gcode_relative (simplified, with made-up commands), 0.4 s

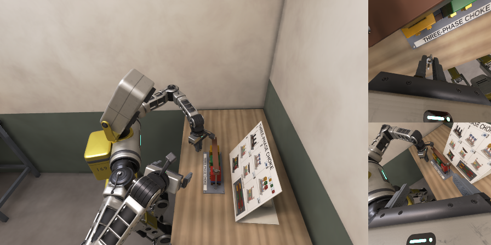R 245 -264 394, 38 72 -58, 83 -54 -13, 110. L 404 103 89, 0 -1 -100, -80 -60 0, 16. Base. Camera 251 -742 988, 8 77 -63, 98 -16 -8

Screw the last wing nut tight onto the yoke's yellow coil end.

T2 G91 G1 X32.0 Y-1.3 Z56.4 A0.3 B0.2 C34.1 S0.3
